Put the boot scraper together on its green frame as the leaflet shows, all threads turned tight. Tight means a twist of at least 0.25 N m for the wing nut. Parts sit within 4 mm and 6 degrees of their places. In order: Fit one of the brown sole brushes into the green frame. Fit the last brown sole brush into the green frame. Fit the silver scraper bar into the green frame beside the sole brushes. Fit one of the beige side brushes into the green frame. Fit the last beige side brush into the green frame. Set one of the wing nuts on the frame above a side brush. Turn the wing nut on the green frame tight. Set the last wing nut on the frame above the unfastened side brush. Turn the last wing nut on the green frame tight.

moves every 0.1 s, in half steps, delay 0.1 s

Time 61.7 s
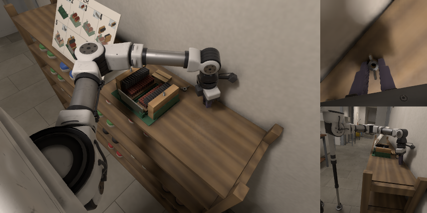C552 R558649369521598506523501403018e454594365

hold
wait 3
R500474500
R494446501500496500500
R475418507496476503500
R450412514489452505500
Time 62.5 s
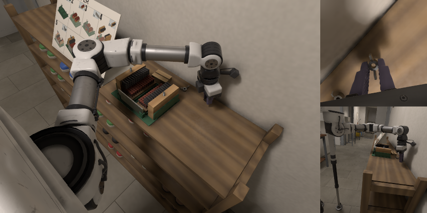C552 R557642369521598507526501403018e454591365

R427424521485430506500
R412446524485414508500
R404460525487406510500
R402466526489404511500
R402470530491406511500
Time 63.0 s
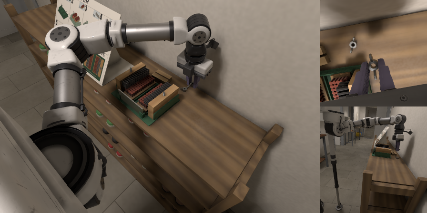C552 R536626375510599507582495443018e442579362

R403476532493404509500
R403482532497404510500
R401486532499404510500
R401486534501404510500e452456462
R401488538505404511500
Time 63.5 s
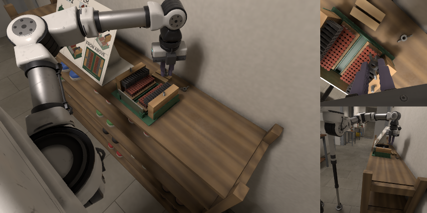C552 R511620382497600506597501524018e427570354

R401492538507406511500e460474467
R403494538509406511500e461500477
R409498537511412509500e466500480
R417498532513420510500
R437498524511440509500
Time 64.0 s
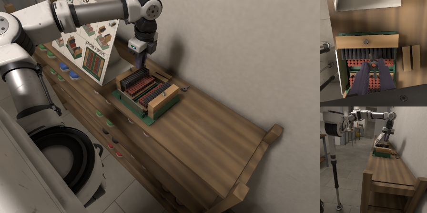C552 R487619391484599505548503587018e417565346

R456498517509458505500
R479500509506478503500
hold
R500500500
hold
hold
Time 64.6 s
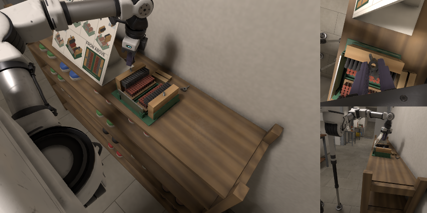C552 R479619394479598506524499597018e414562342

R500510500
R500520500
R500524500502502500500
R500520500
R500516500
R500514500
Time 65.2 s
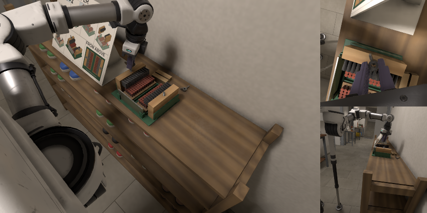C552 R479623394479597507525499597018e414564343

R500514500
R500514500
R500514502
R500512502
hold
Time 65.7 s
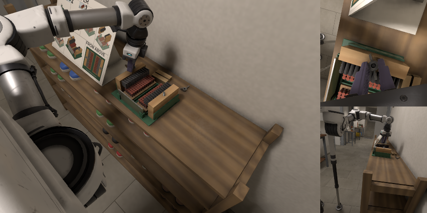C552 R479626394479598507525499597018e413565343

R498504502
hold
hold
R498502502500546500500
R498502502500592500500
R498502502502616500500
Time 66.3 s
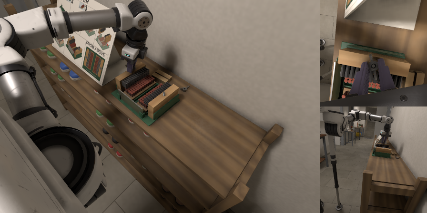C552 R479627394481598510544499590018e412566343

R500502502502618500500
R500500502502620500500
R500500502500620500500
R500500502500618500500
R500500502502618498500
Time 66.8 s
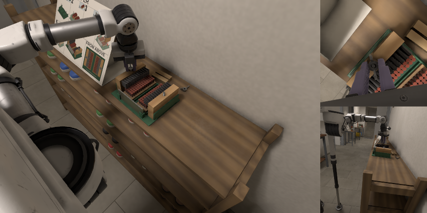C552 R479627394499598522600499507018e401574337

R500500500502618498500
R500500500502612498500
R500500500500572500500
R500500500500530500500
hold
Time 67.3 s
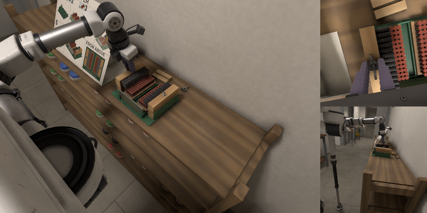C552 R479627394516598515572499431018e396585334

hold
R500500500500498500526
hold
hold
hold
hold
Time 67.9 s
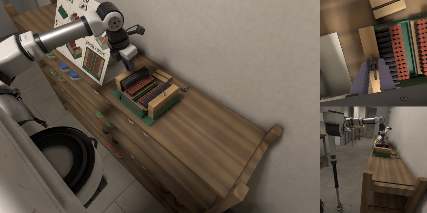C552 R479627394516598515572499431022e396585334

hold
R500500500498500504500
R505492495484502518500
R513482492470500533500
R536484504475488527500
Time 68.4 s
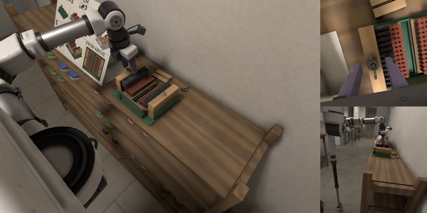C552 R479626394512599511572499431044e398583337

R554494517489476511500
R551500498498472502500
R534500470500472500500
R507498446500472500500
R479498443500470500500
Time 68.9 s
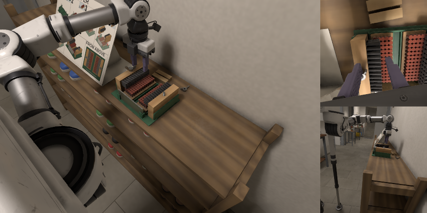C552 R489624393500600500583500445044e412576346

R454500466498470500500
R448500500498470498500
R463500540498470500500
R486502565500470500500
R516502570500470500500
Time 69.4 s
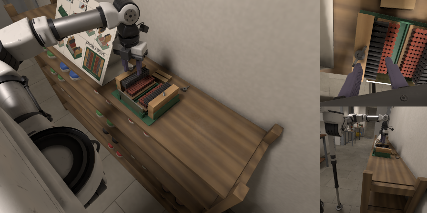C552 R481624389500600499595499468043e405575340

R539502557500470500500
R552500518500470502500
R549500480502472500500
R528498449502472500500
R500498437500472500500
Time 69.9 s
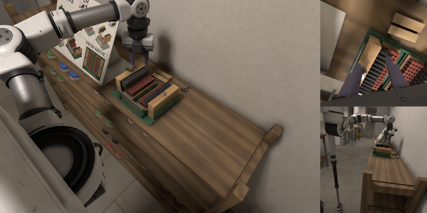C552 R489625398500600499600500494044e414573347

R471498454500470498500
R452500484500470498500
R448500526498470500500
R459502557498470502500
R487502571500470502500
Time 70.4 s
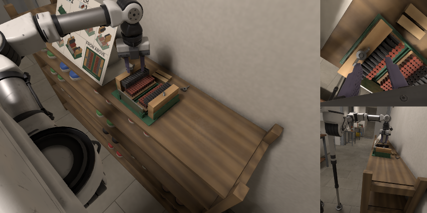C552 R483624391501600500598499520043e407571341

R516502566500472500500
R540500533500472500500
R551500496502472500500
R543498461502472500500
R523498444500472500500
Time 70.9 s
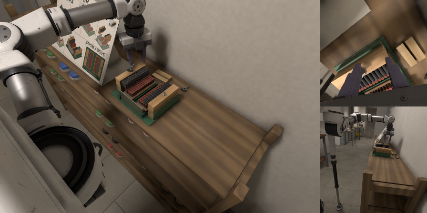C552 R486625402500600499589500545044e414571347

R490500448500470500500
R457500471500470500500e458500469
R439500507498470500500e460522479
R439500539498470500500e475524491
R460502560498470500500
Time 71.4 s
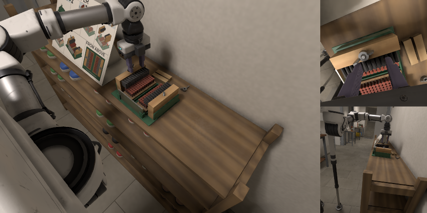C552 R483625394501600500575499566043e408570341

R490502563500470500500
R527502542500472502500
R553500515502472502500
R557500481502472500500
R542500457502472498500
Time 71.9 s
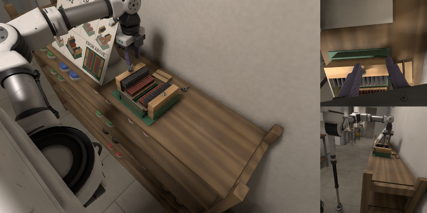C552 R482625405500600499555500583044e413571346

R506498448500470498500
R469498458500470500500
R443498485498470500500
R437500508498472500500
R462506501
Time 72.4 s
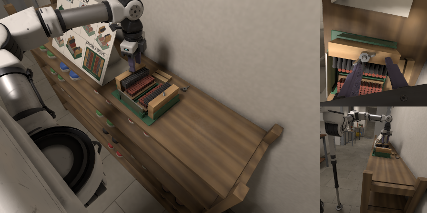C552 R482625396501600501532499595044e409568341

R494512483500494502500
R513516479
R507518491
R502514498
hold
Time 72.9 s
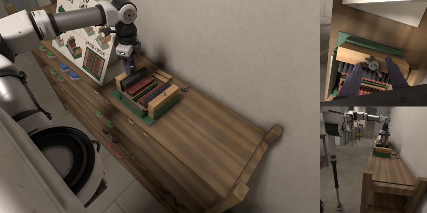C552 R479628394500600500524500597044e406568339

R500500500
hold
R500500500500500500460
R500500500500500500460
R500500500500500500460
hold
R500500500500500500462
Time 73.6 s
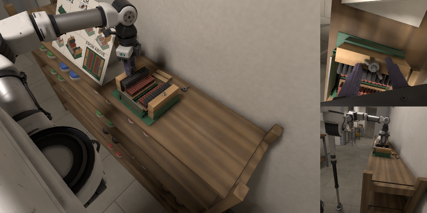C552 R479628394500600500524500597038e406569339

hold
hold
hold
R500500500500506500500
R500500500500540500500
R500500500500578500500
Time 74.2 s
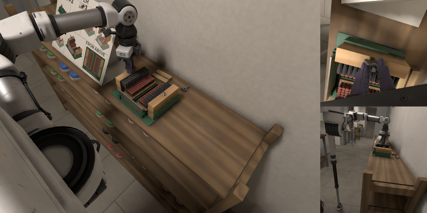C552 R479628394500600500525500597017e406569339

R500500500500598500500
R500500500500600498500
R500500500500588498500
R500500500500572500500
R500500500500556500500
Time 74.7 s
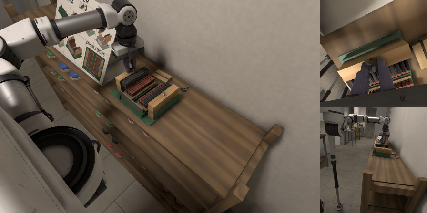C552 R479628394501600499585500553017e405575341

R500500500500546500500
R500500500500528500500
R498500500502514500500
hold
hold
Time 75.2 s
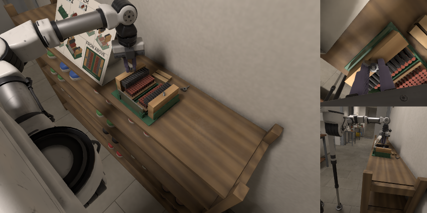C552 R479628394500600499597500524018e405577341

R500500500500502500523
hold
hold
hold
hold
hold
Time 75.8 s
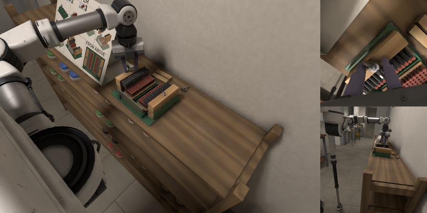C552 R479628394500600500597500523039e405577341

hold
hold
R500478500
R504456499500504500500
R535448496500522496500
R569462492503546492500
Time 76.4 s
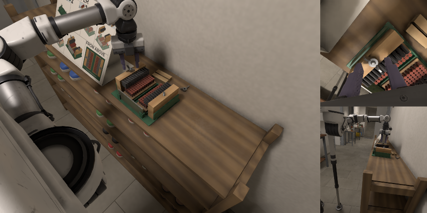C552 R479623394501600500598499521041e405575341

R604488489505568491500
R623514487509580489500
R629528486512586487500
R625534485514586488500
R619538486515586490500
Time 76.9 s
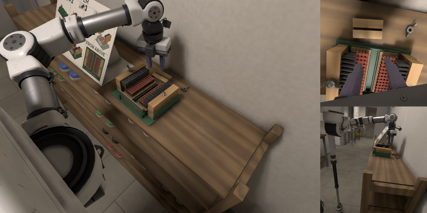C552 R508623392511599503590492457041e418580352

R614544488517586490500
R602552490517578492500
R584558490515564494500
R553554492511540495500
R527544497506520497500
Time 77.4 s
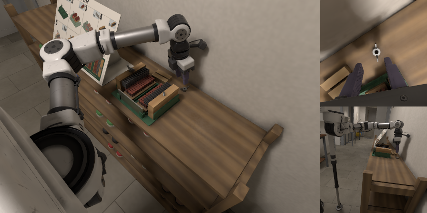C552 R533636389520598505543496410041e434590361

R508524499
R502508500
R500500500500500500500
hold
R500502500500500500495
R502514498500502500500
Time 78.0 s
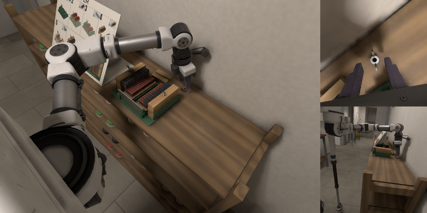C552 R535640389521598506538498408041e436593362

R504526499
R504530499
R502528500
R500524500
R500522500
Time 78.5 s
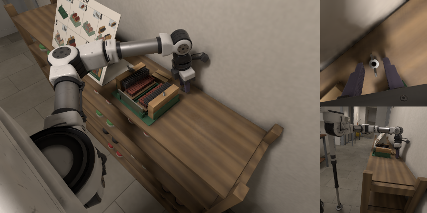C552 R536646389521598506538498407036e436596362

R500514500
hold
hold
hold
R500500500500500500464
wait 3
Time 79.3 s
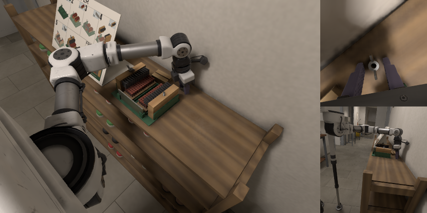C552 R536649389521598506538498407036e436597362

hold
hold
hold
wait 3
R500476500
R498450498500496500500
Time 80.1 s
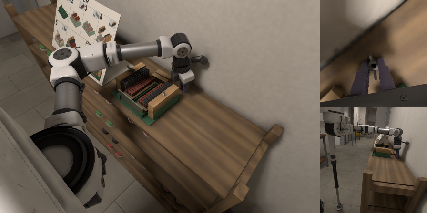C552 R536649389521598506538498407018e436597362

R491424491496474501500
R482414482489450505500
R477422477487430508500
R473438473487418510500
R472456468487412510500
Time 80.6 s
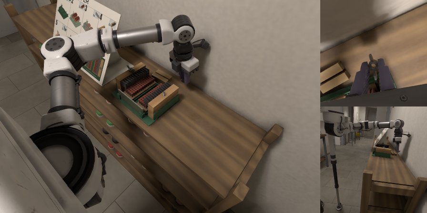C552 R533631386516598507564495423018e436586361

R472464468489410509500
R470472468491410509500
R470476468495410509500
R468482468497410510500e494446481
R468484468499410510500
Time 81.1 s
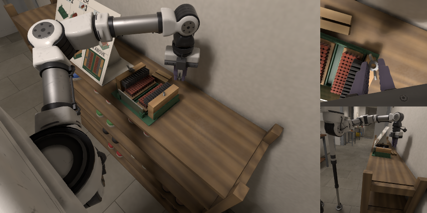C552 R526622377503600506600497492018e435573358

R468486466501410510500e496462483
R468490466503410510500e497484492
R468492468507410511500e497478490
R470492468509412509500e497482492
R472494468511420509500e497492496
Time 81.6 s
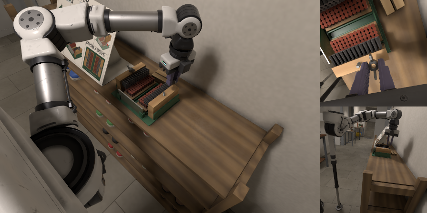C552 R518619369490599506575504566018e433564354

R473498473509428507500e497488494
R480498479509444507500e499478490
R486498486507462505500
R493498493504482502500
hold
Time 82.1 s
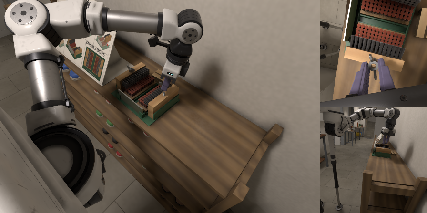C552 R512618362480598506527500596018e433560352

R500500500
hold
R500502500
R502512500500498500500
R502520502
R502524502
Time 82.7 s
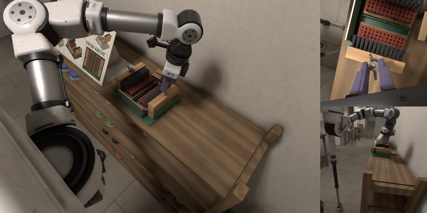C552 R511619362479598506524500597018e433560352

R500522500
R500516500
R500514500
R500514500
R500514500
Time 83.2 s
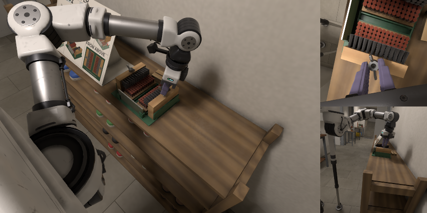C552 R511624362479598506524500597018e433562353

R500514500
R500510500
R500506500
hold
hold
R498502500500546500500
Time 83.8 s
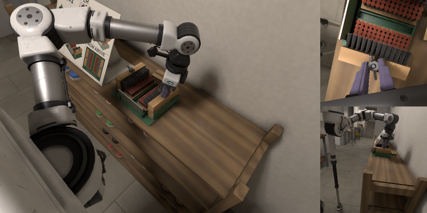C552 R512627362479598505524500597018e433563353

R498502500500594500500
R498502502500618500500
R500502502500618500500
R500502500500618500500
R500502500502620500500
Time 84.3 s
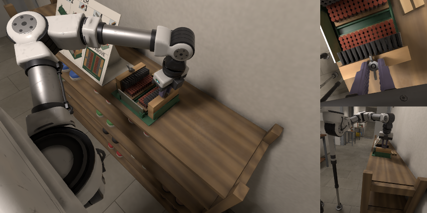C552 R512627362488598518582500557018e428569353

R500502500502620500500
R500502500500618500500
R500500500500618500500
R500500500500612500500
R500500500500572498500
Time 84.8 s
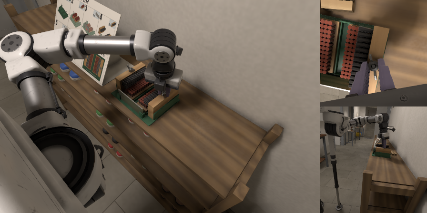C552 R512627362509598519590500457018e416581351

hold
R500500500500504500500
hold
R500500500500500500526
hold
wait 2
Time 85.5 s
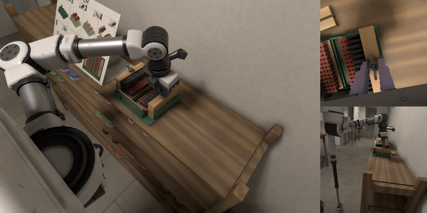C552 R512627362515598515572500431018e413586350

hold
hold
R498500502498500504500
R491492507482500518500
R483484508468500530500
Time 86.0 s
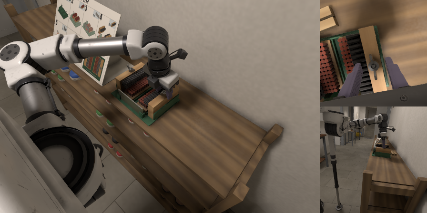C552 R512627362514598515572500431044e414586350

R466484494475490523500
R450494482489478511500
R446498499498470502500
R462500530500470500500
R493500554500470500500
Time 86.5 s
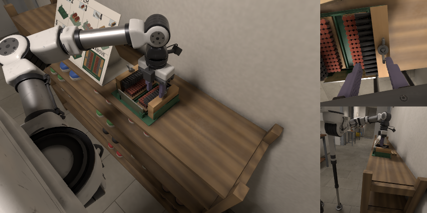C552 R503625361500600499580500440044e414581349

R523502555500470500500
R546500532500470500500
R552500500500472500500
R537500460502472500500
R514500435502470500500
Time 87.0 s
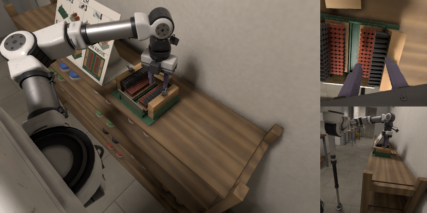C552 R508625370500600499593500463043e420579352

R484500430500470498500
R459500441498472500500
R446500479498472500500
R451500518498472500500
R474502549498470500500
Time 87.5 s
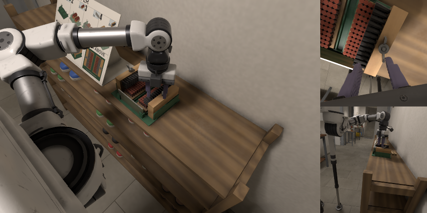C552 R504625357500600500599500488044e414576348

R501502561500470500500
R531500546500470502500
R548500516500470500500
R552500474500470500500
R539500442502470500500
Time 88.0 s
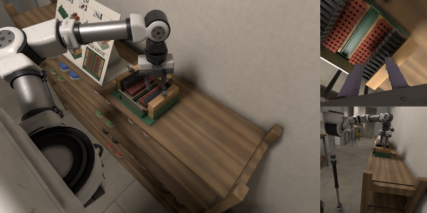C552 R505625367500600499599500515043e416575349

R513500429500472500500
R484500434500472498500e477476477
R458498467500472498500e456484466
R447498504500472500500
R457500537498470500500
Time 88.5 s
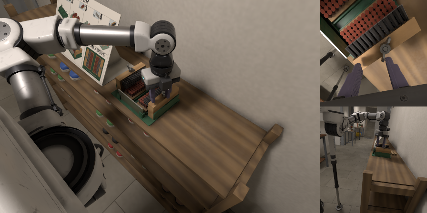C552 R506625354501600500592499540044e415569347

R479502556498470500500
R512502552500470502500
R541500531500470502500
R559500493500470502500e553488529
R561500461500470500500e550508532
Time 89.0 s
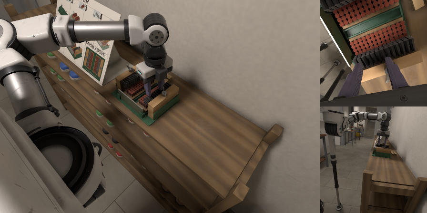C552 R504625363500600499578500562043e415568346

R540500440502472498500e528510520
R510500437500472498500e502498500
R471500456500472500500e470488478
R447500485498472500500
R445500519498470500500
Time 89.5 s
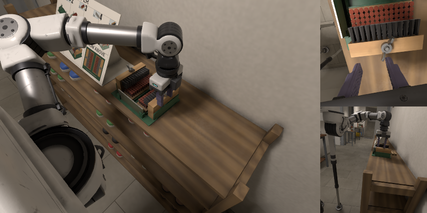C552 R511625352501600500559499580044e419568348

R460500544500470500500
R496500552500470500500
R529500542500472502500e533508526
R557500515500470502500e555516541
R563502492502472500500e556506535
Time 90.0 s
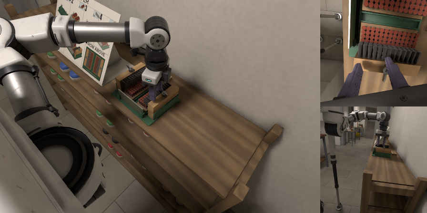C552 R505625360501600500537500593043e415568346

R536508498502482498500
R502512516
R489516521
R495518509
R500514500
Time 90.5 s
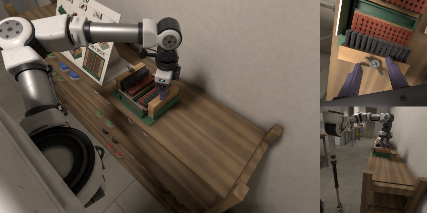C552 R512627362501600500524500597044e421570350

hold
hold
hold
R500500500500500500460
R500500500500500500460
